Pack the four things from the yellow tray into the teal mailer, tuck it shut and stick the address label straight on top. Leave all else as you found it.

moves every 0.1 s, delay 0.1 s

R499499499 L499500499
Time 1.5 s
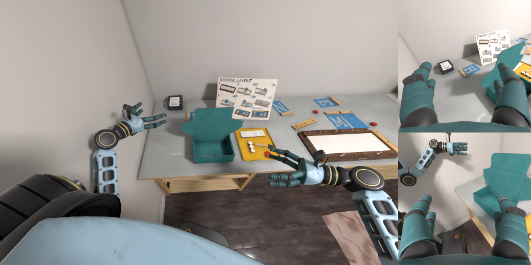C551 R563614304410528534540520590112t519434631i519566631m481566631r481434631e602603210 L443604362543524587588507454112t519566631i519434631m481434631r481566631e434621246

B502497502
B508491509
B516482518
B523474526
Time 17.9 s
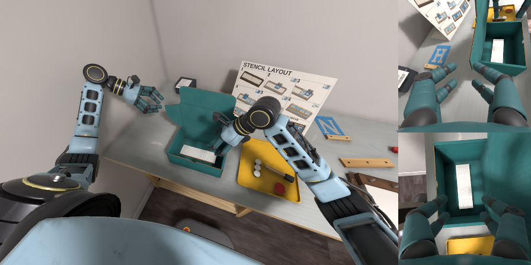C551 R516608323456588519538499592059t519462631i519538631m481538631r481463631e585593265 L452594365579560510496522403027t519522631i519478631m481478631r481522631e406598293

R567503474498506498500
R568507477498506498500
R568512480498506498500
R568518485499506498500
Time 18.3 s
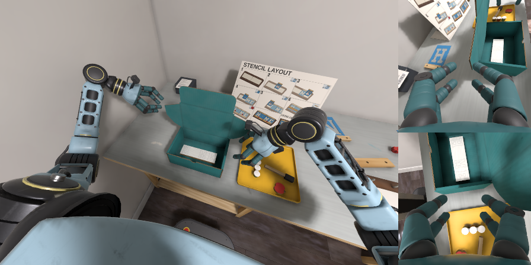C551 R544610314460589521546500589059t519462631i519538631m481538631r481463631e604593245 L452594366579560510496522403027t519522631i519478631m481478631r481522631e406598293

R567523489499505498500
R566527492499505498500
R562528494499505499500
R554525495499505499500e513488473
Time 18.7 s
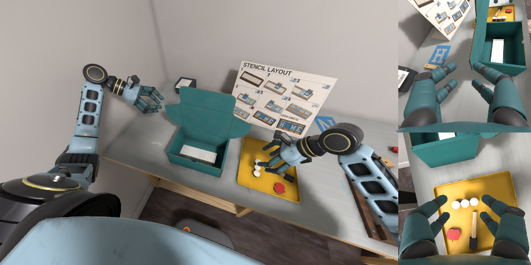C551 R565618312462590522551500586059t519462631i519538631m481538631r481463631e610591232 L452594366579560510496522403027t519522631i519478631m481478631r481522631e406598293

R543520496500504498500
R526512497500503498500
hold
hold
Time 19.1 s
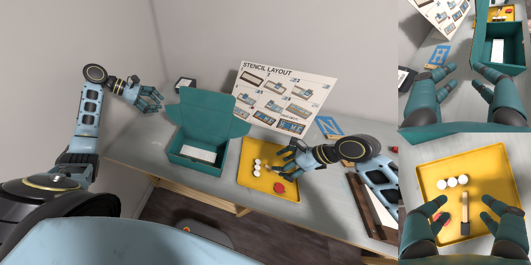C551 R578624311464590524555500584059t519462631i519538631m481538631r481463631e614587224 L452594366579561510496522403027t519522631i519478631m481478631r481522631e406598293

hold
R499506500t500506500i500494500m500494500r500506500
R499513500500499500500t500512500i500488500m500488500r500512500
R499517500t500512500i500488500m500488500r500512500
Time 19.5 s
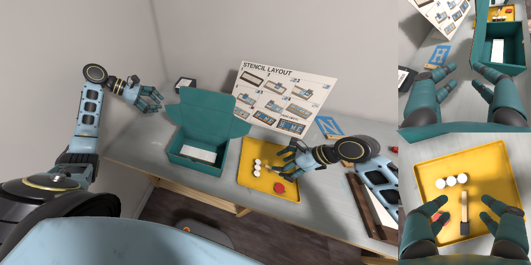C551 R579626311465591523555500584050t519467631i519533631m481534631r481467631e614587224 L452594366579561510496522403027t519522631i519478631m481478631r481522631e406598293

R499516500t500512500i500488500m500488500r500512500
R499514499t500504499i500494499m500494499r500505499
R499512499500500500500t500511497i500483495m500483495r500517495
R500511499t500503499i500495499m500495499r500504499
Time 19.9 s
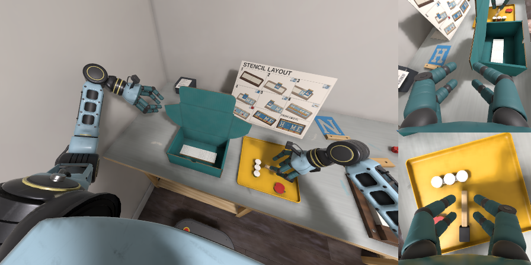C551 R578631311464590523554500584030t519477631i519523631m481523631r481477631e613589224 L452594366579561510496522403027t519522631i519478631m481478631r481522631e406598293

R500510499t500509498i500486496m500486496r500513496
R500509499t500500501i500499501m500499501r500501501
R500507499t500497501i500506502m500505502r500495502
R500506499t500495502r500492503
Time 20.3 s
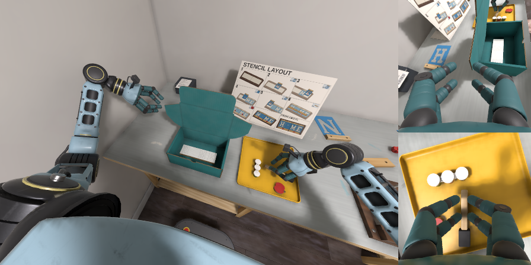C551 R578635311464591523554500584013t519484629i519513629m481513629r481486628e612590223 L452594366579561510496522403027t519522631i519478631m481478631r481522631e406598293

R500505499t500496501
Ri500503501
R500501499
hold
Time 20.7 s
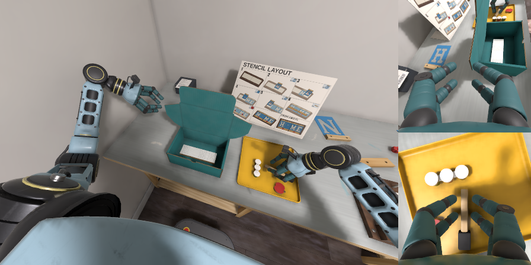C551 R578637311464590523554500584026t519479631i519521631m481520631r481480631e612591223 L452594366579561510496522403027t519522631i519478631m481478631r481522631e406598293

Rm500502500
hold
Rt500504500i500495500m500497500r500504500
hold
Rt500504500i500495500
Rt500504500i500495500m500496500r500504500
Rt500504500i500495500m500496500r500504500
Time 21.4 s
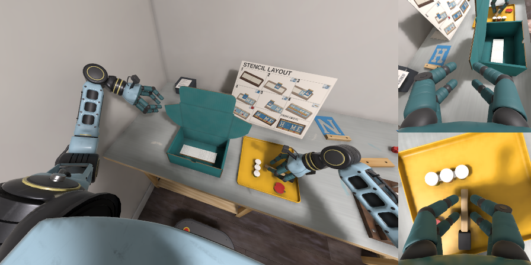C551 R578637311464591523554500584018t519482631i519517631m481518631r481482631e612591223 L452594366579561510496522403027t519522631i519478631m481478631r481522631e406598293

Rt500504500i500495500r500504500
Rt500504500i500495500m500496500r500504500
Rt500504500i500495500m500496500r500504500
Rt500504500i500495500m500501500r500499500
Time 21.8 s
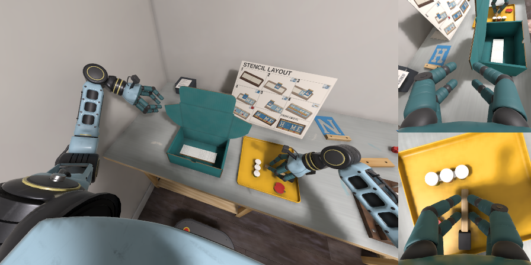C551 R578637311464591523554500584007t519488631i519511631m481514631r481486631e612591223 L452594366579561510496522403027t519522631i519478631m481478631r481522631e406598293

Rt500504500i500495500m500501500r500499500
Rt500504500i500495500
Rt500504500
Rt500501499i500497498m500498499r500503499
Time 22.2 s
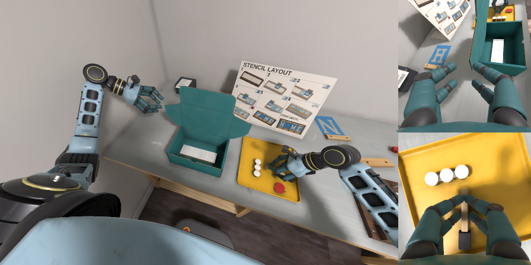C551 R578637311464591523554500584000t519492631i519506631m481515631r481486631e612591223 L452594366579561510496522403027t519522631i519478631m481478631r481522631e406598293

Rt500502498i500495497m500496498r500505498
R500499499m500496499
R500489499t500503499i500495498m500495499r500505499
R500478499
R500471500
R499471499
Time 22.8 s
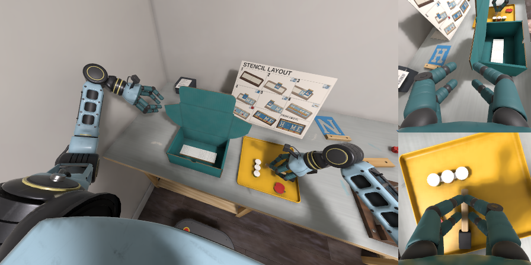C551 R578633311464591523554500584000t519492630i519505631m481514631r481487631e613590223 L452594366579561510496522403027t519522631i519478631m481478631r481522631e406598293

R500480499
R500490499
R500497499
hold
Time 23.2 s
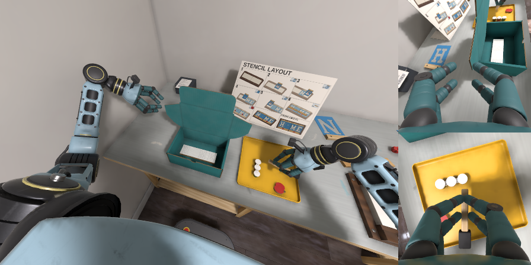C551 R578626311464591523554500584000t519492631i519505631m481514631r481487631e614588224 L452594366579561510496522403027t519522631i519478631m481478631r481522631e406598293

hold
R482489501500511500500t500502499
R465479503500522500500
R452472504500530500500i500496498
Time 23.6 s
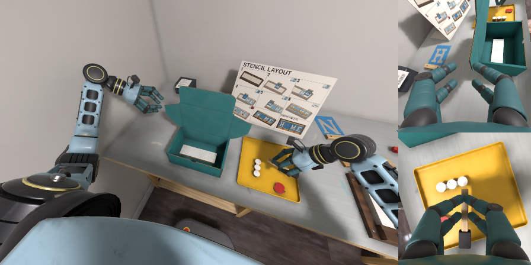C551 R575624312466591525560500580000t519492631i519505631m481514631r481487631e613588225 L452594366579561510496522403027t519522631i519478631m481478631r481522631e406598293

R448471505500532500500
R445473508500532500500
R443476511501531500500
R440482516501528501500
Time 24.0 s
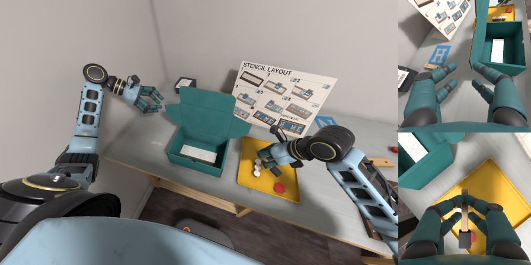C551 R556614315479591536586500551000t519492630i519505631m481514631r481487631e609592234 L452594366579561510496522403027t519522631i519478631m481478631r481522631e406598293

R438488519501524501500
R437493522500521500500
R438497523500519500500
R438499524501518500500
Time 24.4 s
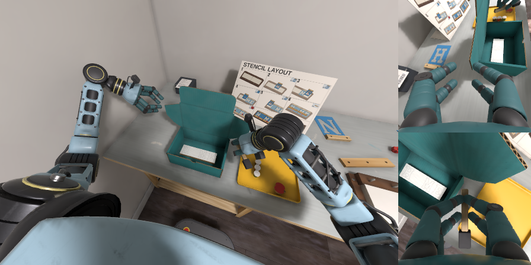C551 R534610322491591541597500522000t519492630i519505631m481514631r481487631e593597254 L452594366579561510496522403027t519522631i519478631m481478631r481522631e406598293

R439500524501517500500
R439501524501517500500t500502499e441489533
R441506523501516501500e443487526
R453523518501513501500e456495513
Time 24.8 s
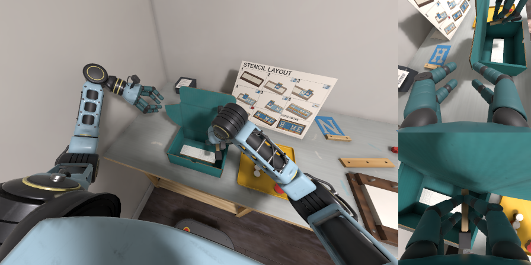C551 R512610331501591542600499500000t519492630i519505631m481514631r481487631e571596269 L452594365579561510496522403027t519522631i519478631m481478631r481522631e406598293

R467541512501509501500e471505501
R483550506
R493549502
R499540500
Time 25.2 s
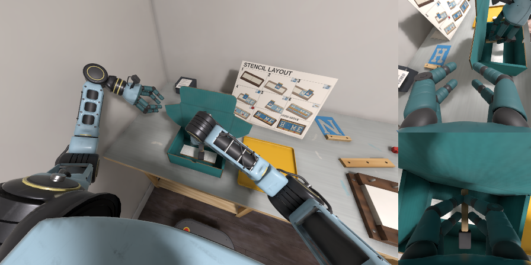C551 R501624336505591542599499489000t519492630i519505631m481514631r481487631e558595272 L452594365579561510496522403027t519522631i519478631m481478631r481522631e407598293

R500530499i500497498
R501518499
hold
hold
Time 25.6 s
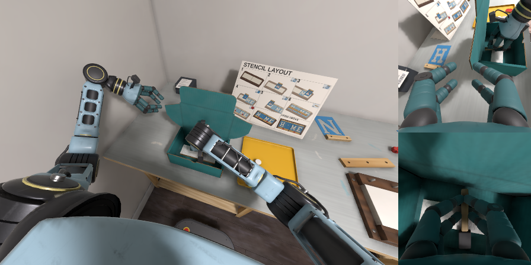C551 R500634336505591542599500490000t519492630i519505630m481514631r481487631e558599268 L452594365579561510496522403027t519522631i519478631m481478631r481522631e406598293

R501500498500500500500
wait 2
Rt500501500
R500499499t500497500i500502500m500499499r500501499
Rt500490501i500511501m500504500r500495500
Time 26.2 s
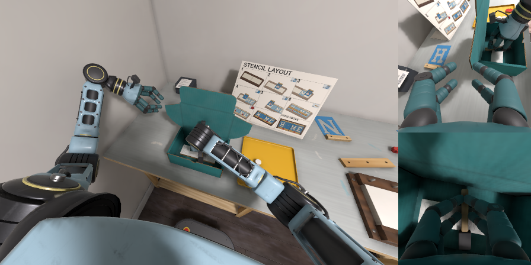C551 R500634336505591542599500489000t519492630i519505630m481514631r481487631e558600268 L452594365579561510496522403027t519522631i519478631m481478631r481522631e406598293

Rt500486501i500517501m500508500r500492500
Rm500508500r500491500
R501499499t500493500r500494500
Rr500497500
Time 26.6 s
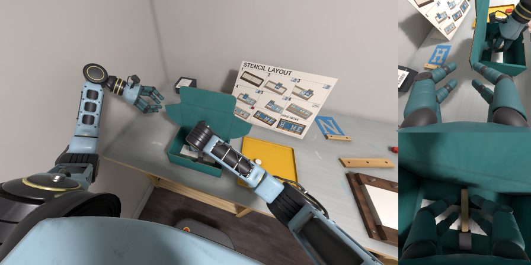C551 R500634336505591542599500490027t519478631i519521631m481521631r481479631e558599268 L452594365579561510496522403027t519522631i519478631m481478631r481522631e406598293

Rt500499500m500501500
R501497499t500501500
R501483499t500501500
R501465499i500499500e499488510
R502448498e498482514
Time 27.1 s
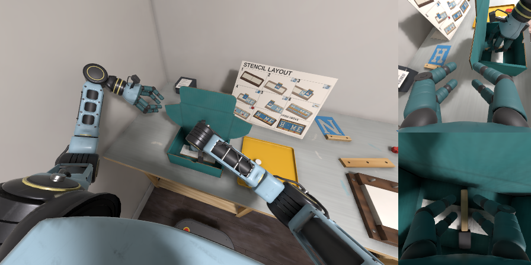C551 R500632336505591542599500490028t519478631i519523631m481522631r481478631e558599269 L452594365579561510496522403027t519522631i519478631m481478631r481522631e406598293

R506439496e499480516
R522448488500502500500e512488508
R541463480501504500500
R556480474501506499500
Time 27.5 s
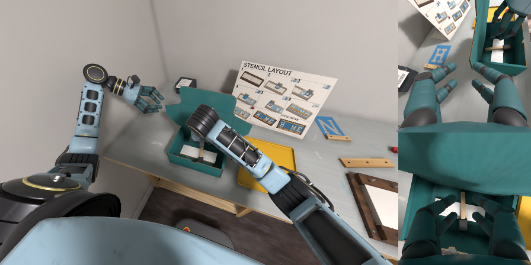C551 R505611334504590543599500489027t519478631i519522631m481522631r481478631e563594272 L452594365579560510496522403027t519522631i519478631m481478631r481522631e407598293

R563492470501506499500
R565498469501507499500e548513472
R566501469501507499500e549510468
R566505471500507498500e548508463
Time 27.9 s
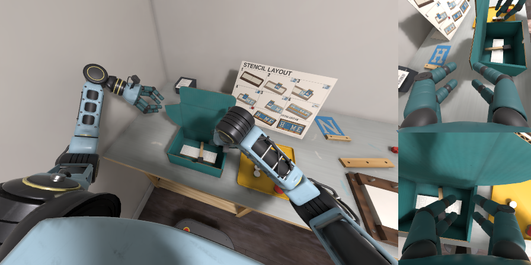C551 R527608324507589545598501481027t519478631i519522631m481522631r481478631e580599263 L452594365579560510496522403027t519522631i519478631m481478631r481522631e406598293

R565511473500508498500e546507456
R562522477501509498500e543505450
R558532482502510499500
R547535488502509499500
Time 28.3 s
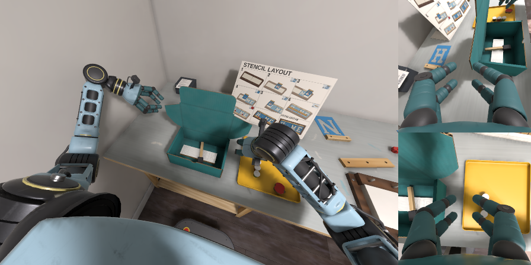C551 R547611316512588545596501474027t519478631i519522631m481522631r481478631e592601250 L452594366579560510496522403027t519522631i519478631m481478631r481522631e406598293

R535532492501507499500
R520520496
R509509498
hold
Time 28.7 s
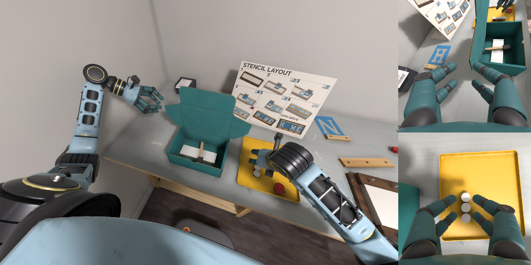C551 R560623313516588545594501465027t519478631i519522631m481522631r481478631e600602236 L452594366579561510496522403027t519522631i519478631m481478631r481522631e406598293

hold
hold
R500512498500501500500
R499524497
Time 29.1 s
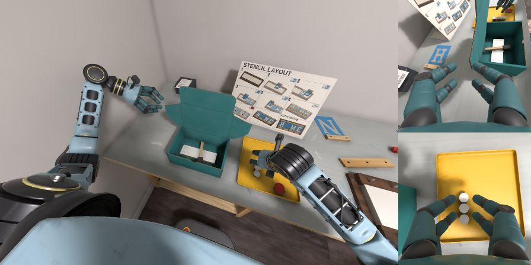C551 R561623313517588545594500465027t519478631i519522631m481522631r481478631e600602235 L452594366579561510496522403027t519522631i519478631m481478631r481522631e406598293

R499528496500501499500
R500524497501501499500
R500519498e501501494
R500515498
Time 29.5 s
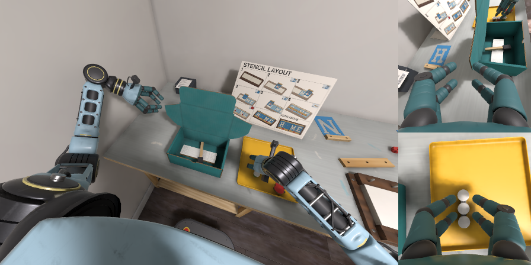C551 R561633313518587545593499463027t519478631i519522631m481522631r481478631e599604232 L452594366579561510496522403027t519522631i519478631m481478631r481522631e406598293

hold
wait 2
R501500499
hold
Rt500505500i500495500m500496500r500505500
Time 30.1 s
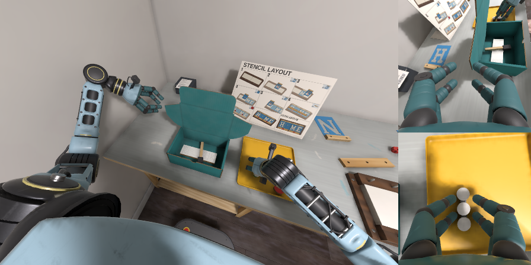C551 R561636313518587545593500463027t519478631i519522631m481522631r481478631e600604231 L452594366579561510496522403027t519522631i519478631m481478631r481522631e406598293

hold
Rt500505500i500495500m500496500
Rt500505500i500495500m500496500r500505500
Rt500505500i500495500m500496500r500505500
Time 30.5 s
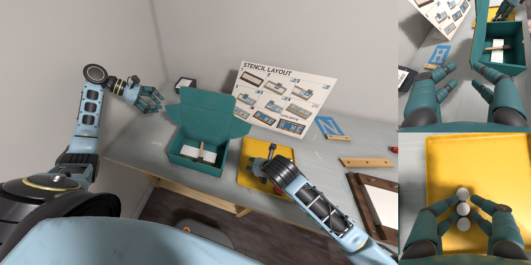C551 R561636313518587545593500463017t519483631i519517631m481519631r481482631e600604231 L452594366579561510496522403027t519522631i519478631m481478631r481522631e406598293

Rt500505500i500495500m500496500
Rt500505500i500495500m500496500r500505500
Rt500505500i500495500m500496500r500505500
Rt500505500i500495500m500496500r500505500
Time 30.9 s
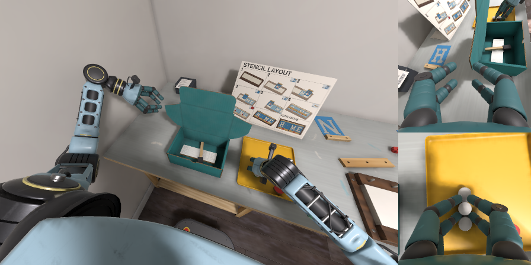C551 R561636313518587545593500463006t519489631i519511631m481515631r481487631e600604231 L452594366579561510496522403027t519522631i519478631m481478631r481522631e406598293

Rt500506500i500495500m500501500r500499500
Rt500503500m500499500r500502500
R500500499t500505497i500492496m500490496r500511495
R500498499t500506496i500489494m500487495r500514494
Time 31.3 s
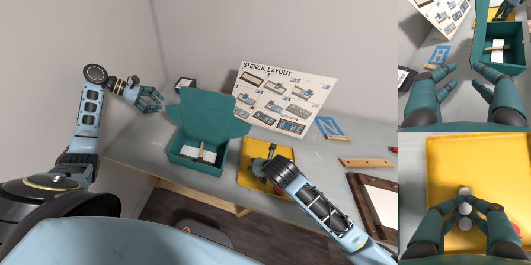C551 R561636313518587545593500463000t519494632i519508632m481515631r481487632e600604231 L452594366579561510496522403027t519522631i519478631m481478631r481522631e406598293

R500489499t500501498i500496497m500494498r500506497
R500478499t500501499i500497498r500505498
R500471499
R501470499i500497499
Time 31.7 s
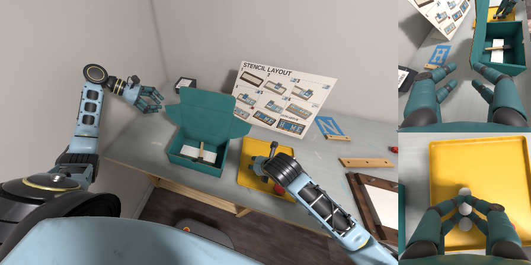C551 R561631312518587545593500463000t519494630i519507630m481514631r481489631e600603232 L452594366579561510496522403027t519522631i519478631m481478631r481522631e406598293

R501480499
hold
R500497499
hold
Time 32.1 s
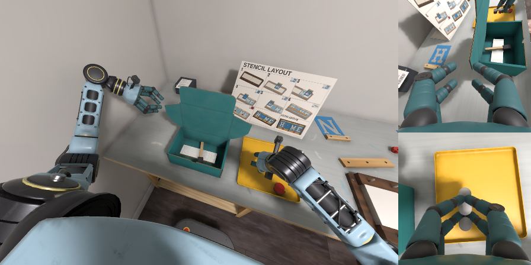C551 R561625313518587545593500463000t519494630i519507630m481514631r481489631e600602234 L452594366579561510496522403027t519522631i519478631m481478631r481522631e406598293

hold
R500500499
hold
hold
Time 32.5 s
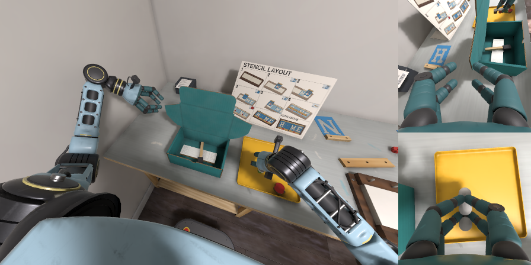C551 R561625313518587545593499463000t519494630i519507630m481514631r481489631e600602235 L452594366579561510496522403027t519522631i519478631m481478631r481522631e406598293

hold
hold
hold
R497493500500488500500
R493486500500477501500e514488498
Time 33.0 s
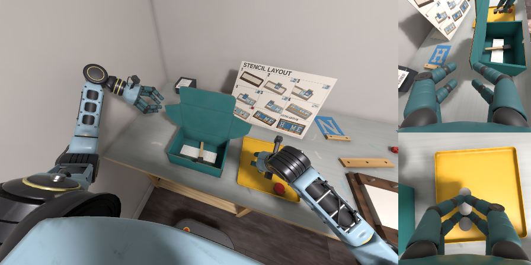C551 R561625313518587545593499464000t519494630i519507630m481514631r481489631e600602234 L452594366579561510496522403027t519522631i519478631m481478631r481522631e406598293

R490482501500470501500e517484498
R488481501500468501500
R486481502500467500500
R484481503500467500500
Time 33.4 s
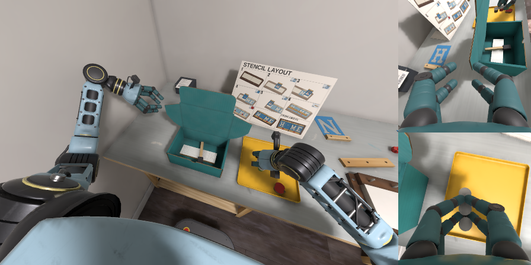C551 R557619313503587548600500495000t519494630i519507630m481514631r481489631e604598234 L452594366579561510496522403027t519522631i519478631m481478631r481522631e406598293

R481482505500467501500
R477483506500467501500
R469485509500467501500
R460487511500467501500
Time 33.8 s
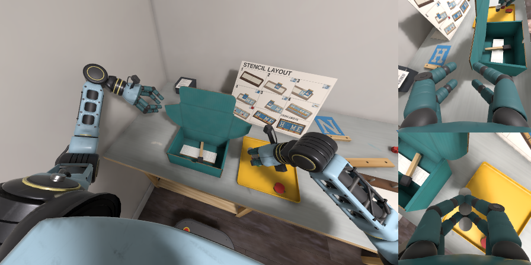C551 R548612315481588544592500540000t519494630i519507630m481514631r481489631e605594240 L452594366579561510496522403027t519522631i519478631m481478631r481522631e406598293

R449491515500471501500
R442495517501475501500
R437498519501477501500
R436499519501478501500
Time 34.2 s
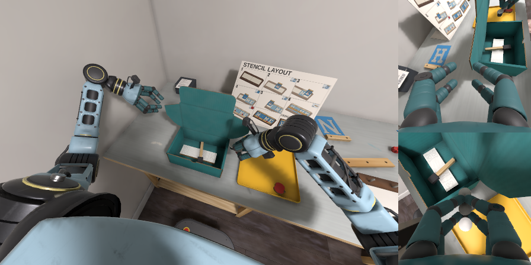C551 R532610320468588535574500567000t519494630i519507630m481514631r481489631e598594251 L452594366579561510496522403027t519522631i519478631m481478631r481522631e406598293

R436498519501479501500
R436499519501479500500
R436499519501479500500e454485536
R438503519501480501500e454484531
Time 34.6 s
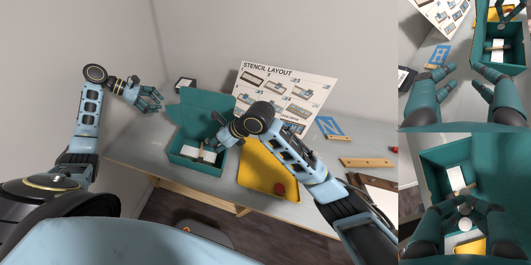C551 R506610328458588524550501586000t519494630i519507630m481514631r481489631e579591270 L452594365579561510496522403027t519522631i519478631m481478631r481522631e406598293

R448519515501483501500
R461536511501488501500
R477547506
R490548502501498501500
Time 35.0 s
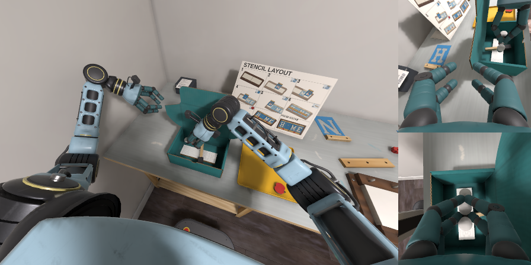C551 R489616333454588515533501594000t519494630i519507630m481514631r481489631e568589274 L452594365579561510496522403027t519522631i519478631m481478631r481522631e407598293

R497540500
R500529499
R500517499
hold
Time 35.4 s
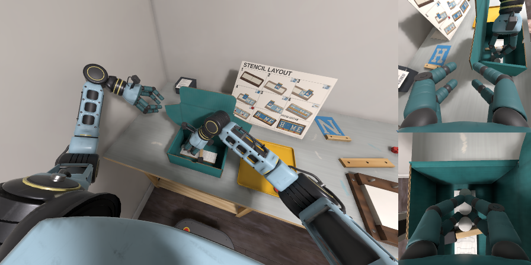C551 R486631334453587514531501595000t519494630i519507630m481514631r481489631e565594272 L452594365579561510496522403027t519522631i519478631m481478631r481522631e406598293

hold
hold
hold
hold
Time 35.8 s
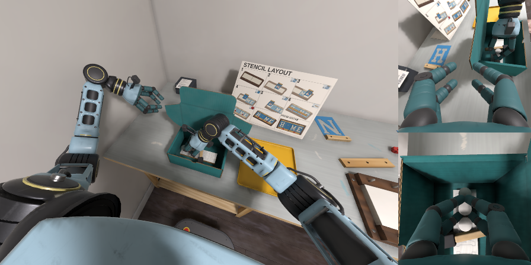C551 R486633334453587515531501595000t519494630i519507630m481514631r481489631e565595271 L452594365579561510496522403027t519522631i519478631m481478631r481522631e406598293

hold
hold
hold
hold
Rt500499500i500500499m500497499r500503499
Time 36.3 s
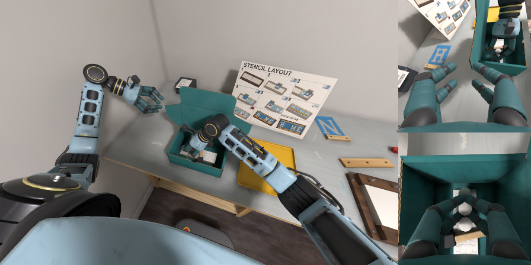C551 R486633334453587515531501595000t519494630i519507630m481514631r481489631e565595271 L452594365579561510496522403027t519522631i519478631m481478631r481522631e406598293

Rt500488501i500511501m500507500r500492500
Rt500477501i500524501m500518500r500481500
Rt500477501i500526501m500521500r500477500
Rt500482500i500520500m500516500
hold
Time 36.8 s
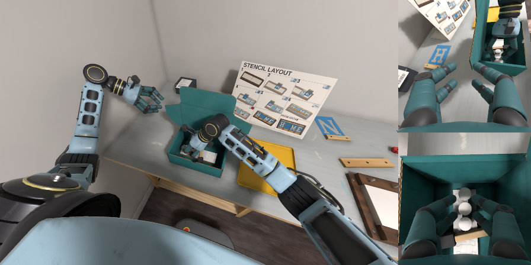C551 R486633334454587515531501595034t519474632i519525632m481527631r481475631e565595271 L452594365579561510496522403027t519522631i519478631m481478631r481522631e406598293

hold
hold
R501489499
R501472499
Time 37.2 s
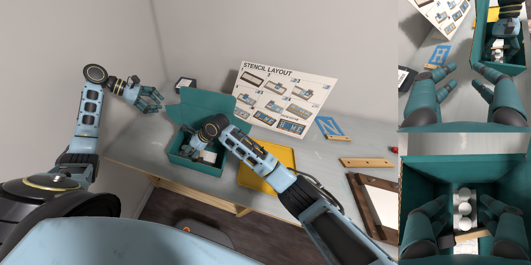C551 R486633334454587515531501595053t519465631i519535631m481535631r481465631e565595271 L452594365579561510496522403027t519522631i519478631m481478631r481522631e406598293

R502453498
R505439496500502500500
R518442489500509499500e517484507
R538458479499518499500
